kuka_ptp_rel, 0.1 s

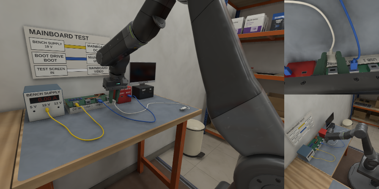R joints -9 37 75 -4 51 12, 665 18 54, 30 0 -96, 1 100 0, 20. Torso joints 293. Base. Camera 68 310 263, 75 -61 -26, -62 -78 3

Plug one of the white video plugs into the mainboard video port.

PTP_REL {A1 0.05, A2 0.56, A3 -0.91, A4 -0.01, A5 0.39, A6 -0.24}
GRIP(11.9)
